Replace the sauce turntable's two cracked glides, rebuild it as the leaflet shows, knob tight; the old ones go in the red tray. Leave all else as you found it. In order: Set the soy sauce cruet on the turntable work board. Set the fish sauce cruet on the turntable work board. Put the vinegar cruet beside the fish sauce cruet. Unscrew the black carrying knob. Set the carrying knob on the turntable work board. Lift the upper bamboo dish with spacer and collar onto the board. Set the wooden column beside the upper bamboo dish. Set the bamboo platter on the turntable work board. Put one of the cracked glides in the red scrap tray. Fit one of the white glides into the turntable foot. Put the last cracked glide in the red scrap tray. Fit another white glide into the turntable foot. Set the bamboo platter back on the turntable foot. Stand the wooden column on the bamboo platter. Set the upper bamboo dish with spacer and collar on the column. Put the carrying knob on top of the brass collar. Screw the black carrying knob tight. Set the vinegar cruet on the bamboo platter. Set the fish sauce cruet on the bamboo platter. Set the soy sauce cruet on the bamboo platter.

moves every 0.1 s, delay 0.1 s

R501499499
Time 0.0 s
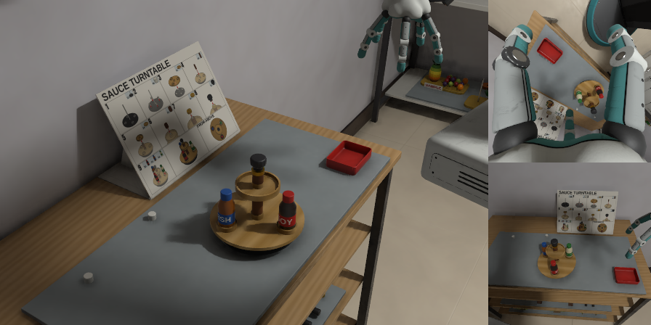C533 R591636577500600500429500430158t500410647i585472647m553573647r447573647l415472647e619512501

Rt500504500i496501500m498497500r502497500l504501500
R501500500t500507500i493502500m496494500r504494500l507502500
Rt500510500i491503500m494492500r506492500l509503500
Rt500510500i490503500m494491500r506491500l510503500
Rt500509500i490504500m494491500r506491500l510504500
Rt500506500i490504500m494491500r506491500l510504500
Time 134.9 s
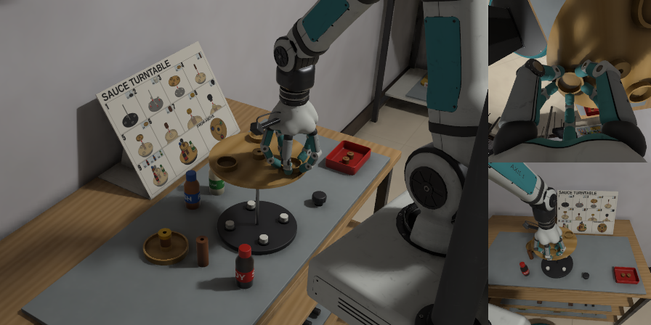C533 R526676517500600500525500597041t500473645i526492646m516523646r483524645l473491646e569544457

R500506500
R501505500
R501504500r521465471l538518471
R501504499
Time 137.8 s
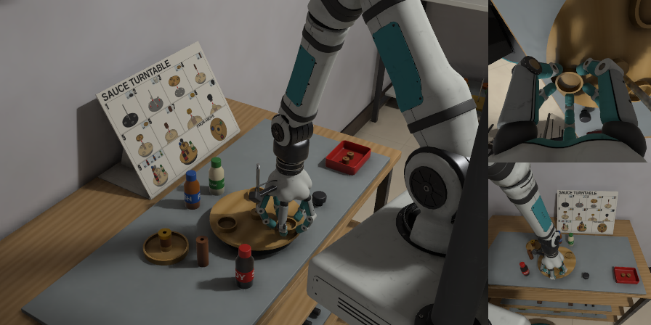C533 R525717518499600500524500597054t500465646i533490646m520529646r479529646l466489646e549561484

Rr499501500l498499500
Rm501500500
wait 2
R501490499
R499480497t500501500i499500500m499499500
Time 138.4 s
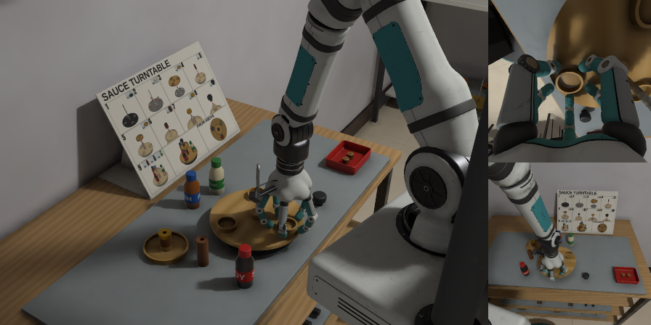C533 R525717517500600500524500597058t500463646i535489646m522530646r478530646l464489646e550560483

R494473490t500504500i496501500m497497500r502497500l504501500
R487470482t500508500i493502500m495494500r505494500l507502500
R477470475t500509500i491503500m494492500r506491500l510503500
R469473472t500503499i495502498m497495498r503496498l505502498
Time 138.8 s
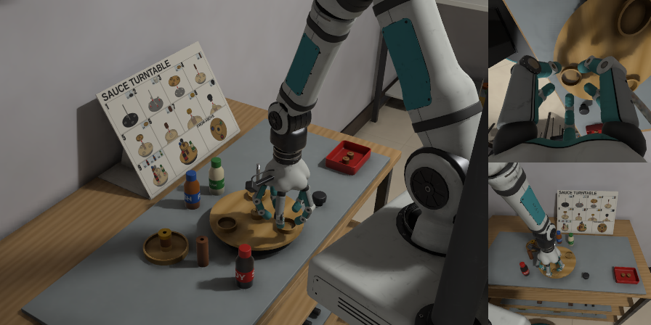C533 R521705512499600501524499597049t500469646i531490646m519527646r480527646l468490646e553552472

R462480475t500513495i481506492m489484492r511485492l518506492
R456487481t500501501i499500501m500499501r500500501l500500501
R452496487t500501501i500500502m500500502r500500502l500500502
R450503492t500498501i502500502m501502502r499502502l498499502
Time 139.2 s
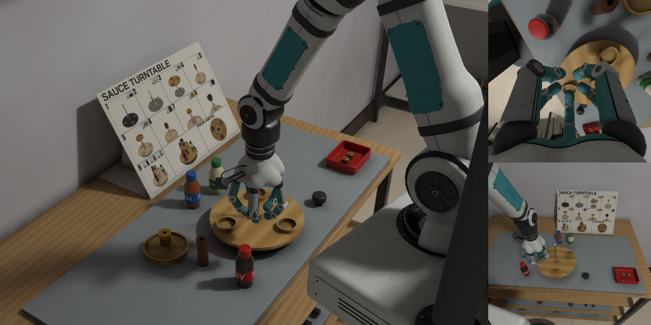C533 R503697502500600501524499597029t500477645i520493644m513517644r487519644l478493644e548552465

R451506493t500513494i483506491m489486491r510486491l517505491
R455506493t500500501i499500500m499499500r500499500l501500500
R466504494t500505498i492502496m495493496r505493497l508503497
R478502495t500492504i511496506m507509506r494508506l490497506
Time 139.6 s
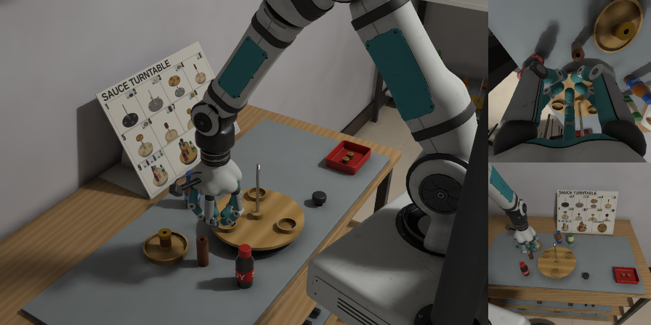C533 R482700498500600500524499597019t500480644i515495642m509513642r489514642l484494642e537558466

R490500497m505507504
R498499499
Ri504499501r498503501
hold
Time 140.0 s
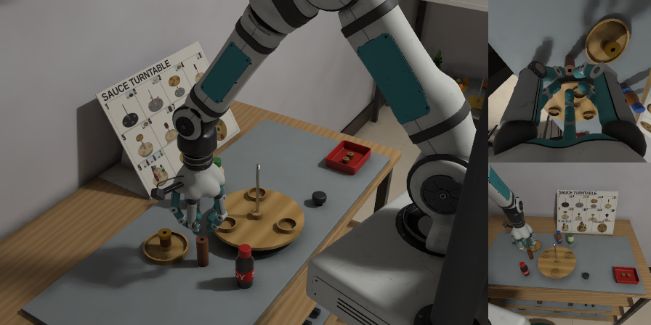C533 R478701497500600500524500597034t500475647i524492647m514520647r485520647l476492647e535559465

R501500500
R501506501
R501514501
R502522501500501500500
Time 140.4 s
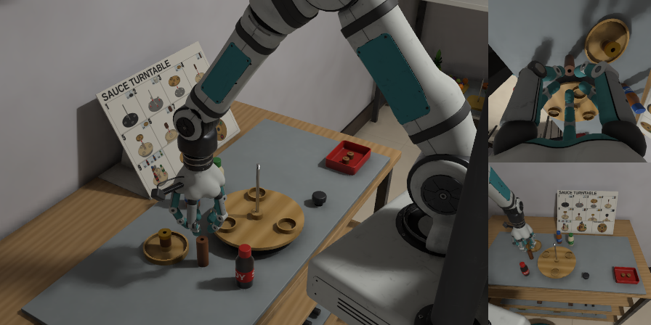C533 R478703497500600500524500597035t500474647i524492646m515520647r485521646l475492647e533561467

R501526500
R501522500
R502514500t500502500i499501500m499498500r501499500l502501500
R502506500t500505500i496502500m497496500r503496500l505502500
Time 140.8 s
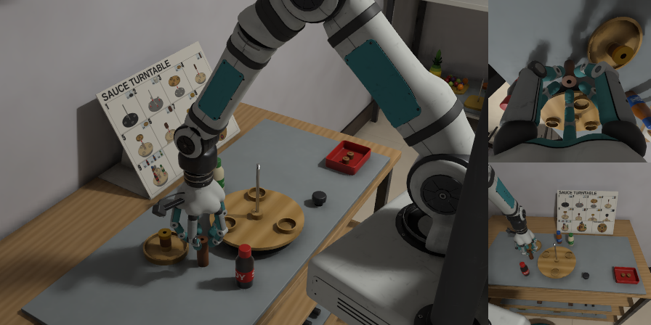C533 R478713498500600500525500597035t500474647i525492646m515521647r485521646l475492647e528566469

R502503500t500505500
Rt500505500i495501500m497495500r503496500l506502500
Rt500505500i495501500m497495500r503496500l506502500
Rt500505500i495501500m497495500r503496500l506502500
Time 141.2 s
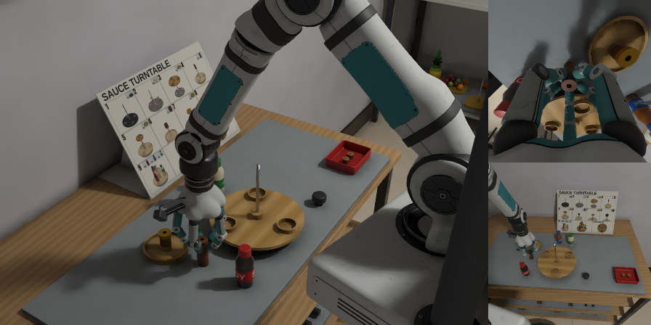C533 R478714498500600500525500597025t500480647i520494647m512516647r488517647l481494647e528567470

Rt500501500i495502500m499499499r503496500l502500499
Rt500502499i499500499m498498498r501499499l503501498
Rt500507496i491503495m493491494r505493495l511503494
R501498500t500513493i484505490m489485490r510487490l519506489
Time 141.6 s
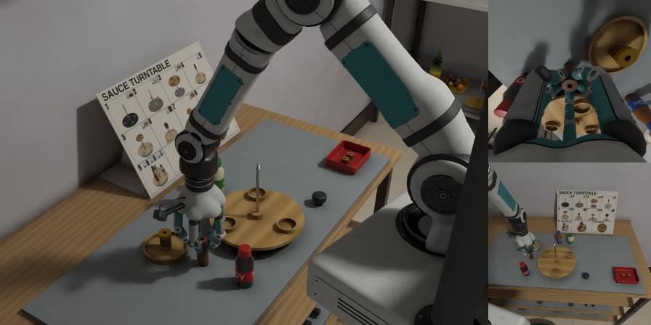C533 R478714498500600500525500597021t500481647i519494647m511515647r489515647l482494647e528567470

R501490500500499500500t500517490i479507486m486481486r513483487l524507485
R503481501t500516491i479506487r512484488l523507486
R507469505500498500500m486482487
R512460510500496500500i480505488
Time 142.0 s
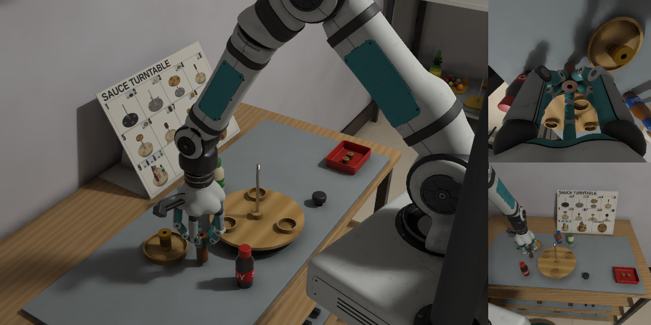C533 R479709498500600500524500597018t500483646i517495646m511514646r490513646l483496647e532562468

R516456514500496500500
R518457517499496500500
R518457519499496500500
R519458519500496499500
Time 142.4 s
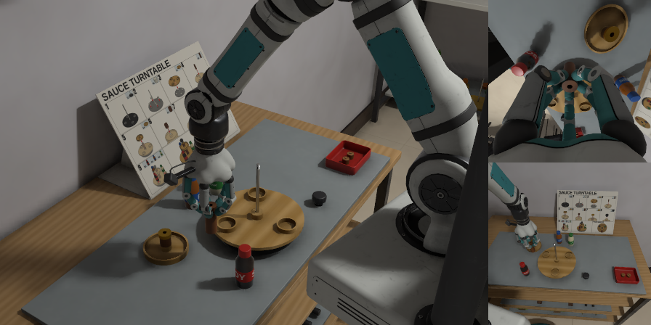C533 R485690505499600500518500598018t500483646i517495646m511514646r490513646l483496647e546553465

R521459520500496499500i480504488l523505486
R522460522500495500500
R525463524500495500500
R528468526500496499500
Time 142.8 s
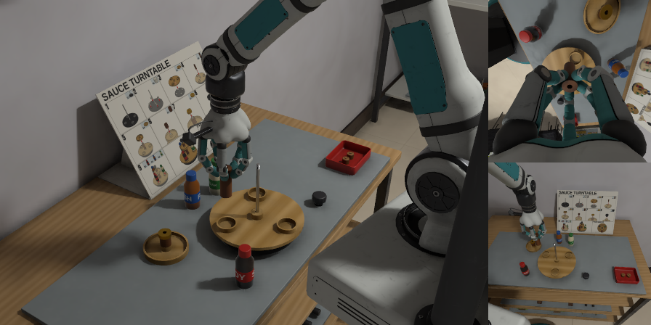C533 R494673514499600500511500599018t500483646i517495646m511514646r490513646l483495647e557548461

R530478527500496499500
R529488526500497500500
R524496521501498500500
R518501514501498499500
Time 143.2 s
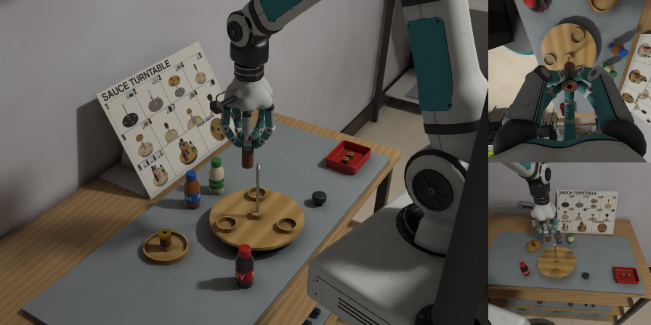C533 R505665525499600499506501600018t500483646i517495646m510514646r490513646l483495647e563546462

R510502506
Ri479503488r513485488l523504486
R501499500
hold
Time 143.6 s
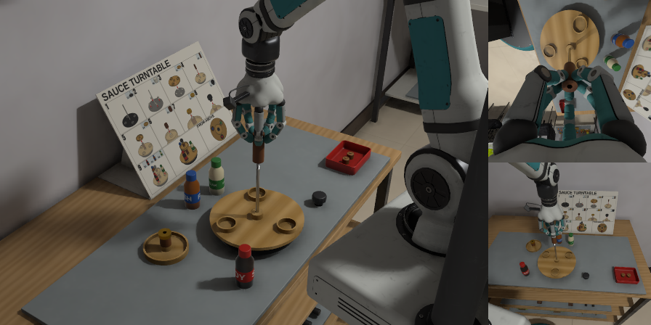C533 R508666528500600500504500600018t500483646i517495646m511514646r490513646l483495647e563547463

hold
R501502499
R501505499
R502505500
R502504500
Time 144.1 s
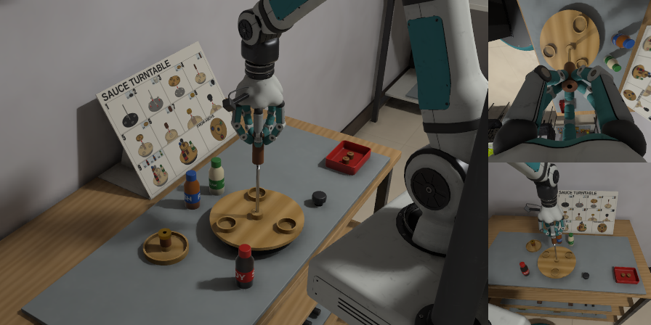C533 R508667528500600500504500600018t500483646i517495646m511514646r490513646l483495647e562547463

R502504500
R501504499
hold
R501500500
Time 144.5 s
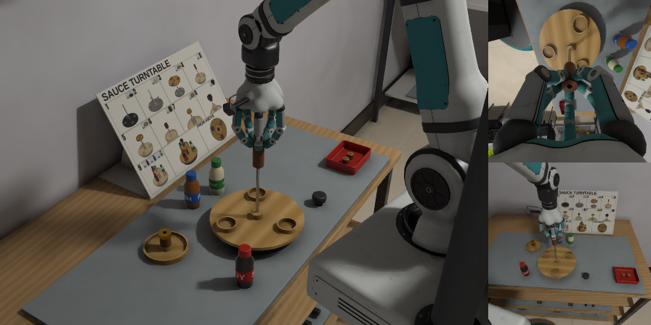C533 R508669528500600500504500600018t500483646i517495646m511514646r490513646l483495647e562547464

R501500500500500501500
hold
R502499500
R502500500i479503488m486484488r513486489l523504487
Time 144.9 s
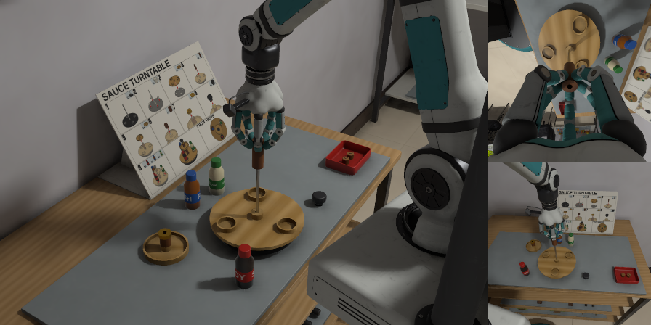C533 R508669528500600500504500600018t500483646i517495646m511514646r490513645l483495647e562547464

R502508500
R501519500
R501530500
R501537500
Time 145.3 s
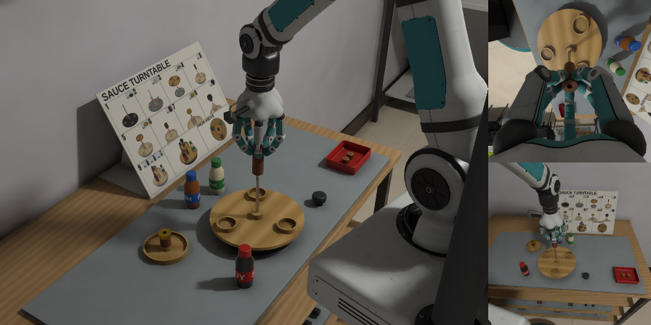C533 R509677528500600500504500600018t500483646i517495646m511514646r490513646l483495647e559549468

R501541500
R501541500
R501537500
R501530500
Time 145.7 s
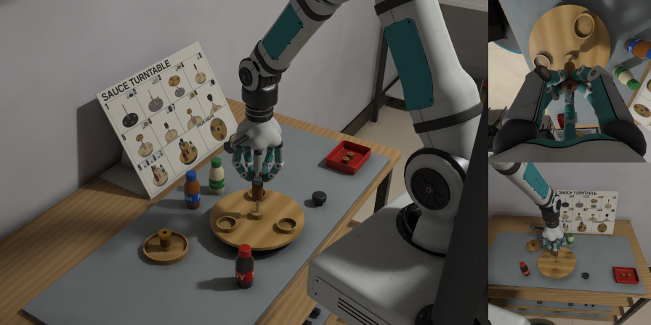C533 R508695528500600500504500600018t500482646i517494646m510514646r490513646l483495647e551556477

R501520500
R501512500t500512493i484502491m489488491r509489492l518503490
R501505500t500504498i494501498m496496498r503496498l506501497
Rt500499500i501500500m500501500r500501500l499500500
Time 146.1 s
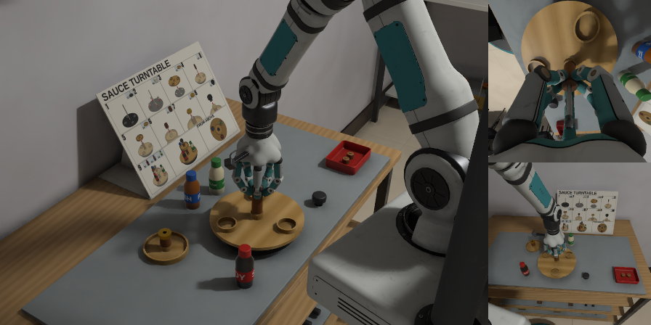C533 R508702528500600500504500600019t500482647i518494646m511514646r490513646l483495647e549558480

Rr500501500
Rm501501500
Rt500500499i501500499r500501499l500500499
Rt500497499i503499499m502502499r499503499l498499499
Rt500493499i507497500m504506499r496507500l493497499
Rt500493500l492497500
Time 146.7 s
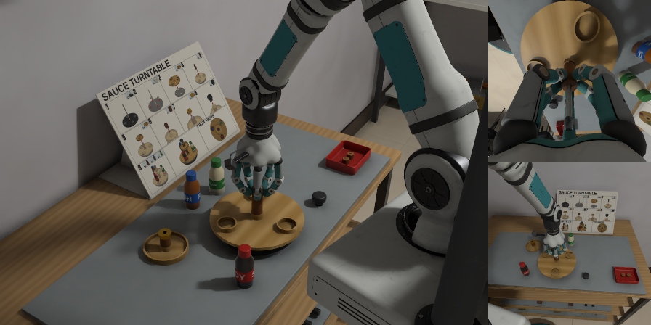C533 R508702528500600500504500600024t500479646i520494646m512516646r488516645l480494647e549558480

Rt500496500i504499501r497504501l495498500
Ri501500501m501502501l499499500
Rl501500500
Ri499500500
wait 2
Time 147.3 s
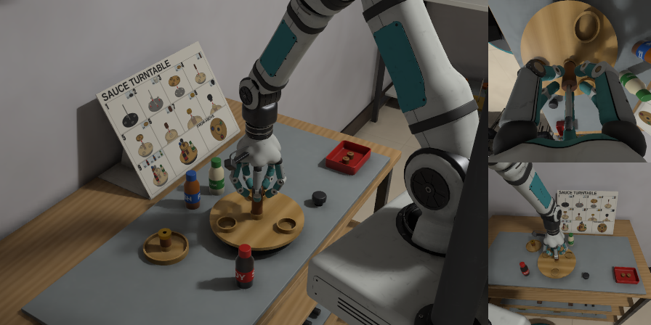C533 R508702528500600500504500600036t500473646i525492647m516521647r485521646l475492647e549558480

R502490500
R502479500
R501467499
R501459499
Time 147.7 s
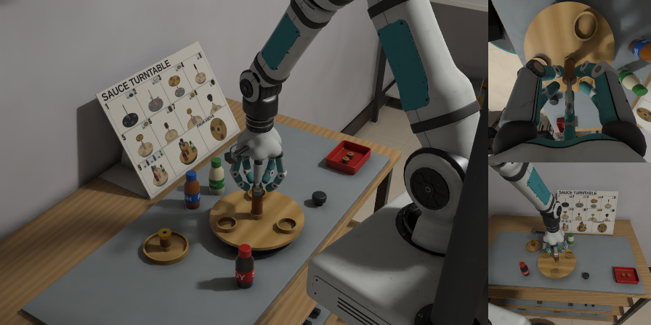C533 R509694528499600500504500600036t500473646i525492647m516521647r485521646l475492647e552555476

R501455500500499500500
R500457500500497500500t500498501i502499500m501502500r498502501l498499500
R495462498500494500500t500494501i506498500m503505500r496505501l494498500
R489470496499491499500t500491500i509497500m505508500r494508500l491497500
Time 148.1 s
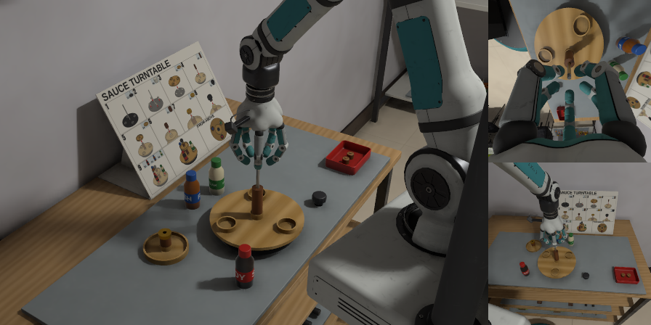C533 R508675528499600501500499600040t500472647i526491647m516522647r483522647l474491647e559549467

R480485492499489499500t500489500i511497500m507509500r494509500l489497500
R471500489500488500500t500489500i511497500m507510500r493510500l489497500
R464515487500486500500t500489500i512496500m507510500r493510500l488496500
R461525486500484500500t500489500i512496500m507510500r493510500l488496500
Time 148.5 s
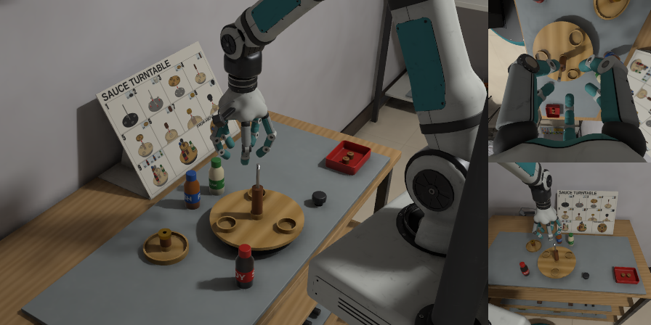C533 R496674523500600500481500598066t500458647i539488647m524533647r476533647l461487647e554550467

R461531485500483501500t500489500i512496500m507510500r493510500l488496500
R463533485500482501500t500488500i512496500m507510500r493510500l488496500
R465535486500482501500t500488500i511496500m508510500r493510500l488496500
R465536487500483501500t500488500i512496500m508510500r493510500l488496500
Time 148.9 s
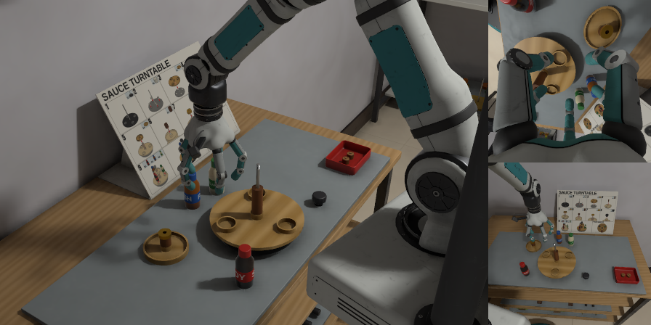C533 R479689517501600500456500590094t500444647i552483647m532544647r468544647l447483647e540559471

R466537488500483501500t500490500i510497500m507509500r494509500l490497500
R467537488500483501500
R468537488500483501500
R471535489500484501500
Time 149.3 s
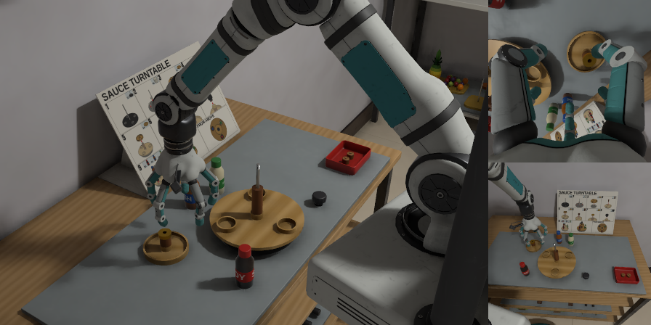C533 R463706511501600500434500575114t500435647i562480647m539553647r462553647l438480647e525571474

R478527491500488501500
R486517494500492501500
R494507497
hold
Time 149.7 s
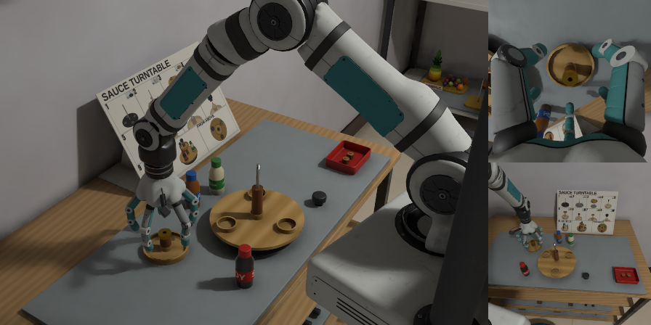C533 R456715508500600500425500566115t500435647i562480647m539553647r462553647l438480647e519579474

R501499501
hold
hold
hold
R502509500
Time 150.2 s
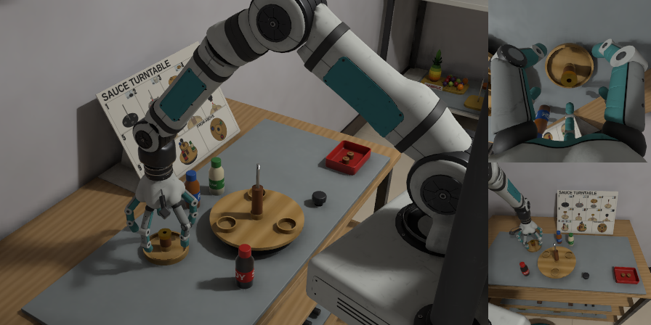C533 R456715508500600500425500566115t500435647i562480647m539553647r462553647l438480647e519579474

R502520500
R501525500
R501523500t500503500i499500500m499499500r500499500l501500500
R502515499t500506500i496501500m497497500r502496500l504501500
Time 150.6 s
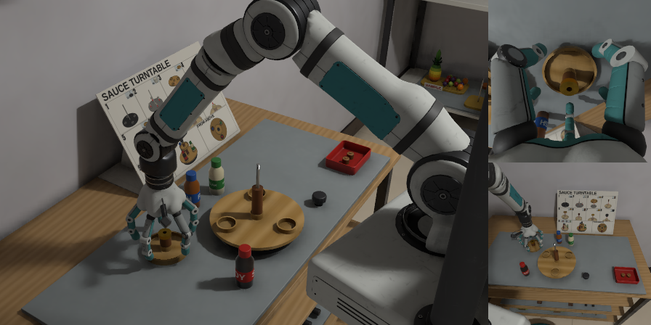C533 R456723508500600500425500566115t500435647i562480647m539553647r462553647l438480647e515585476

R502506500
Ri496501500m497497500r503496500l504501500
R501499500i496502500m498496500r503496500l504501500
Ri495502500m498496500r503496500l504501500
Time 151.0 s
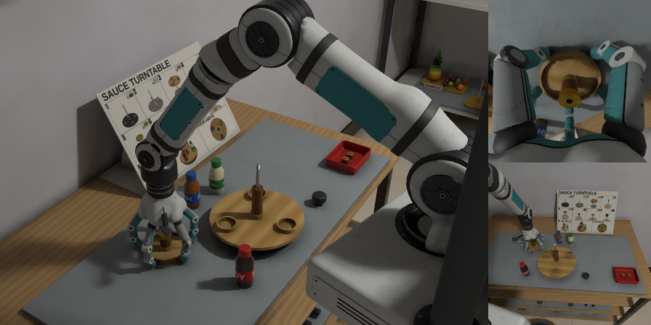C533 R456727508500600500425500566105t500440647i558481647m536550647r464549647l442481647e515586477

Rt500503500m498496500r503496500l504502500
Rt500504500i495501500m497496500r503496500l504502500
Rt500505500i500499500m497496500r500500499l500500499
R501498500t500502500i496501500m498497500r502497500l503501500
R501493500t500507499i489504499m493491499r507490499l511503499
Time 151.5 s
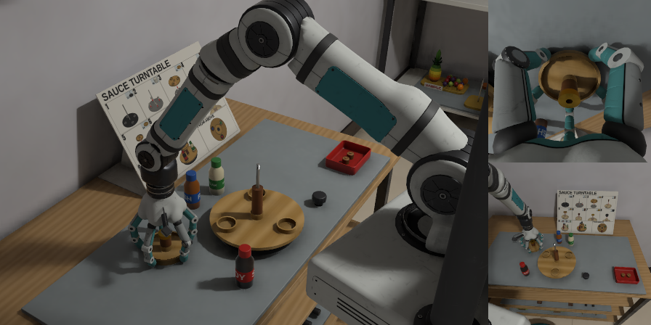C533 R456727508500600500425500566100t500442647i556482647m534547647r466547647l444482647e515586476

R501487500t500513498i481506497m489485497r512484497l519506497
R501480500t500515497i480507496m488483496r513483496l520507496
R502476500t500514498l519506497
R502478500i480506497
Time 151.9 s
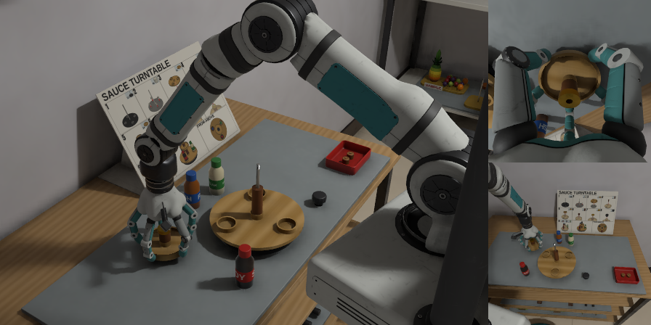C533 R456720508500600500425500566097t500443646i554483647m533545647r467545646l446483646e517581475

R502485500
R501492500
hold
hold
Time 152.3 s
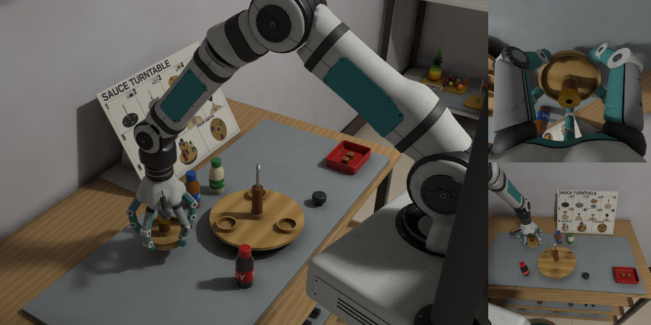C533 R456715508500600500425500566097t500443646i554483647m533545647r467545646l446483646e519579474

hold
R506491502500497500500
R513483504500493500500
R521474507500488501500
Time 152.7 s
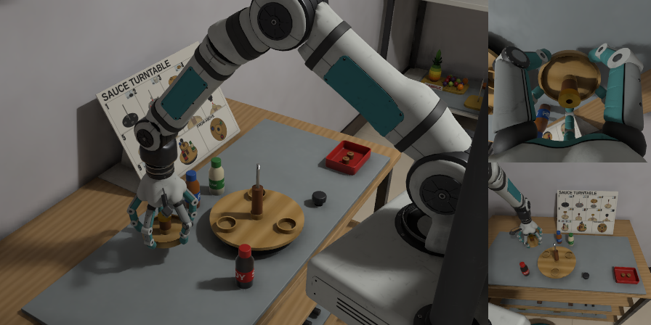C533 R458712509500600500422500562097t500443646i554483647m533545647r467545646l446483646e521576474

R528467509500485500500
R531463511500483500500
R532463511500483500500
R533463511500483499500
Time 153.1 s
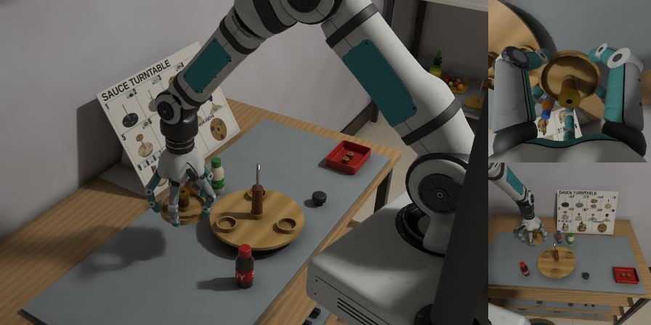C533 R471697514499600500409499542097t500443646i554483647m533545647r467545646l446483646e533564473

R533462511500482499500
R534463512500482499500
R536466513500483500500
R539471514500483500500
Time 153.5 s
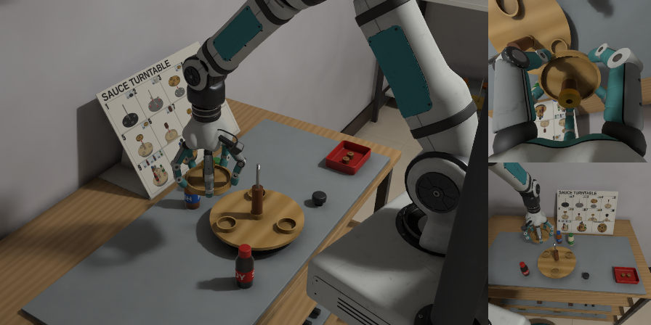C533 R485682519499600500401499516097t500443646i554483647m533545647r467545646l446483646e546554469

R542477515500483499500
R543488515500483499500
R541498514500484499500
R533503511500488499500
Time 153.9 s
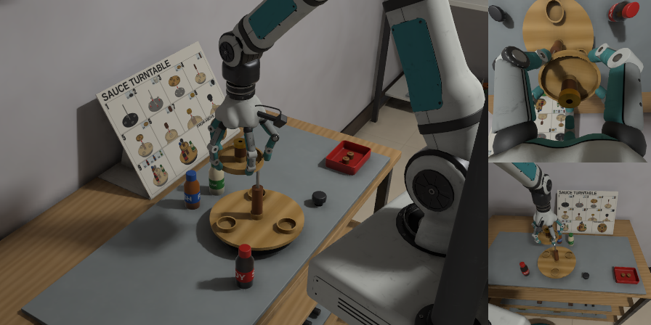C533 R503676526499600500400499491097t500443646i554483647m533545647r467545646l446482646e557550467

R522504507501492500500
R512502503501496500500
hold
hold
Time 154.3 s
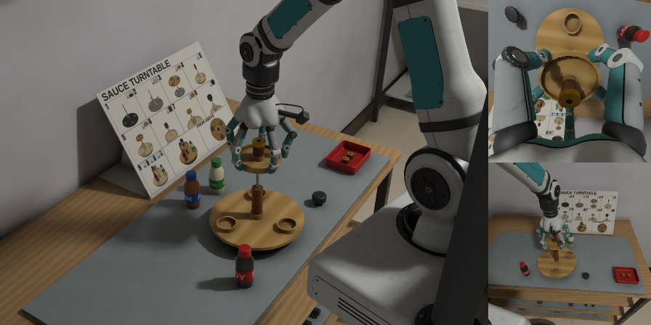C533 R509678528499600500401500483097t500443646i554483647m533545647r467545646l446482646e559549468

hold
R500502499
R500505499
R501505499499500499500
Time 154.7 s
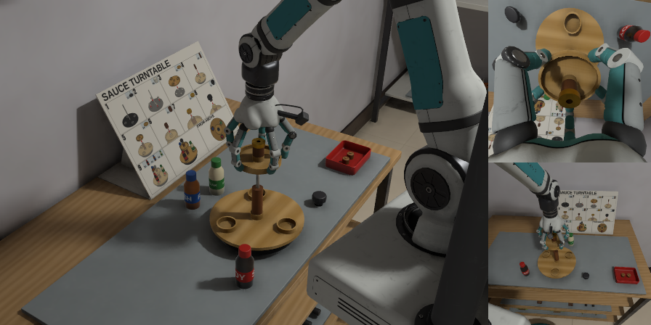C533 R508679528500600501401500483097t500443646i554483647m533545647r467545646l446482646e558550468

R501504500
R501504500500500500500
R501504500
hold
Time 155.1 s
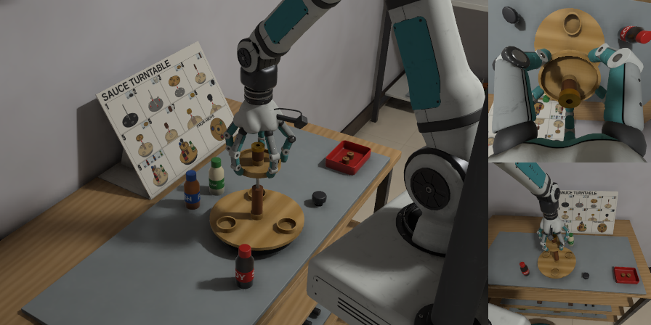C533 R508681528501600500401500483097t500443646i554483647m533545647r467545646l446482646e557551470

hold
hold
R502509499
R501520499
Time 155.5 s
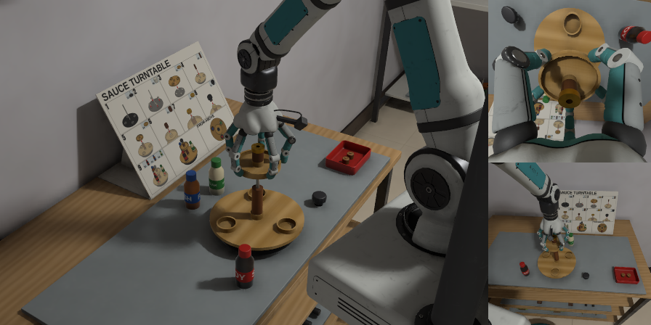C533 R508683528500600500401500483097t500443646i554483647m533545647r467545646l446482646e556551470

R501528500i480505497r511484497
R501529500
R501522499
R501513499t500510499i485504498m492488498r509488498l514505498
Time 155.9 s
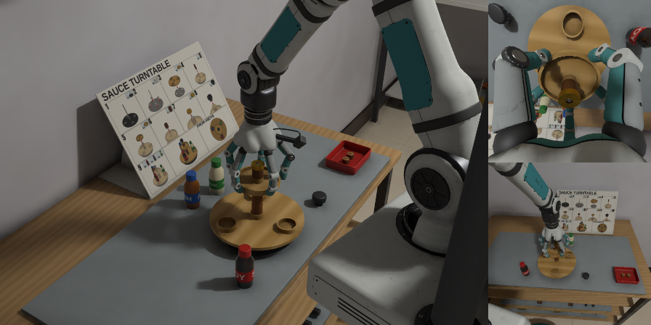C533 R508695528501600500401501483097t500443646i554482647m533545647r467545646l446482646e551555476

R502505499t500504500i495501500m497496500r503496500l505502500
Rt500499500i501500500m500501500r500501500l499500500
R501500500
R501500500t500499500i501500500m500501500r500501500
Rt500499500m501500500l499500500
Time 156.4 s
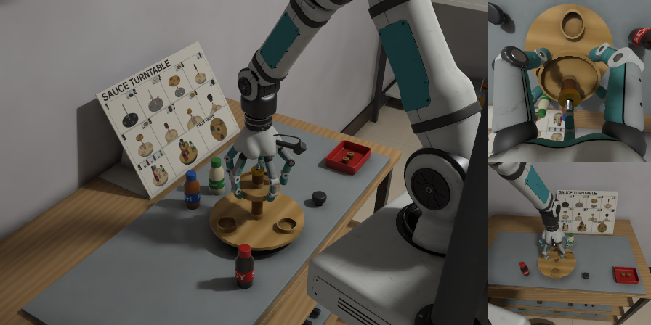C533 R508696528501600500401500483101t500440647i556482647m534547647r466547647l444482646e551556477

Rt500497500i502499500m502502500r498502500l498499500
Rt500493500i506498500m505506500r495506500l493498500
Rt500494500i507497500r495506500
Ri505498500
Rt500499500i502499500m501502500r499502500
